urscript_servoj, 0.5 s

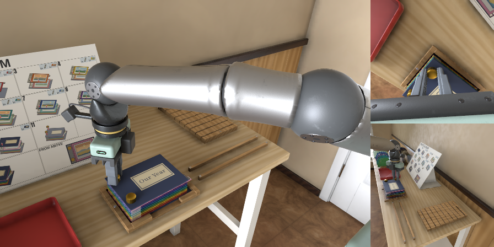R joints -65 64 -52 56 46 78 159, 533 474 69, 0 0 -100, 70 -72 0, 19. Torso joints 450. Camera 51 685 536, 65 -54 -53, -61 -79 6
servoj([-1.1333, 1.1200, -0.8999, 0.9718, 0.8079, 1.3537, 2.7803])
rq_move(211)
set_torso([0.450])

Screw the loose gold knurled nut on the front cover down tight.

servoj([-1.1144, 1.1000, -0.8400, 0.9712, 0.7525, 1.3351, 2.4659])
rq_move(176)
